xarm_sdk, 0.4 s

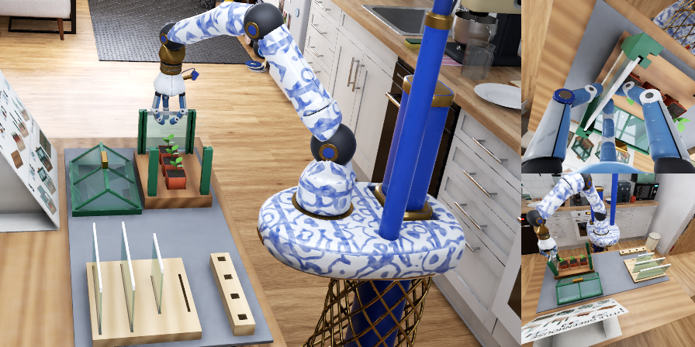R 410 -397 1026, 0 -9 -100, -2 100 -9, 18, tips 0 -17 147, 14 8 146, -15 9 147. Base. Camera 709 1489 1873, -27 -85 -46, -96 24 12
arm.set_servo_cartesian([410.1, -396.8, 1025.7, -174.8, -0.2, -178.7])
arm.set_gripper_position(107)
arm.move_thumb(0.0, -17.1, 146.9)
arm.move_index(14.3, 8.4, 146.3)
arm.move_middle(-14.5, 8.8, 146.9)
base.move(0.0, 0.0, 0.0)

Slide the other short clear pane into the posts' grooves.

arm.set_servo_cartesian([411.6, -384.9, 1091.1, -175.1, -0.3, -180.3])
arm.set_gripper_position(130)
arm.move_thumb(0.0, -19.1, 146.9)
arm.move_index(16.6, 9.5, 146.4)
arm.move_middle(-16.5, 9.8, 146.9)
base.move(0.0, 0.1, 0.0)
